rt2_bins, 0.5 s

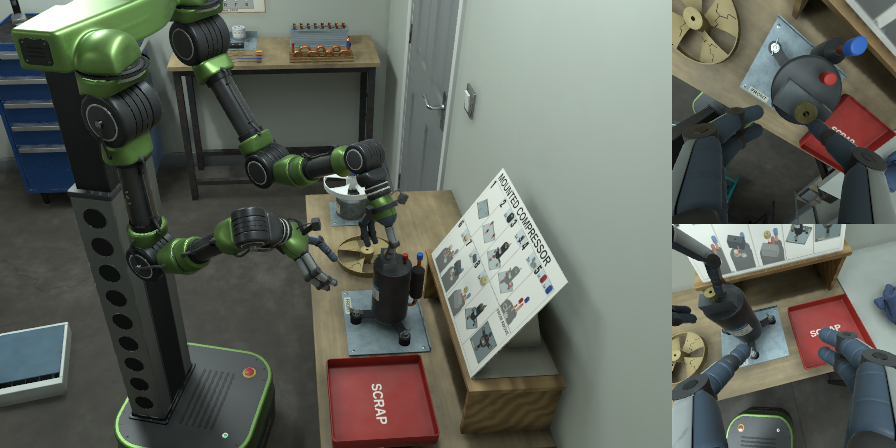R 519 -224 1100, 71 7 -71, 9 -100 0, 75, tips 0 -47 145, 12 46 147, -12 46 147. L 613 -74 1066, 1 0 -100, 71 -71 0, 49, tips 0 36 146, 12 -30 146, -12 -31 146. Base. Camera 726 -1291 2017, -15 80 -59, 98 18 1

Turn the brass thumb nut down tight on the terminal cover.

0 128 128 128 128 128 128 101 128 128 128 128 128 128 128 128 128 132 155 128 128 128 128 163 128 126 128 128 128 128 128 128 128 128 128 128
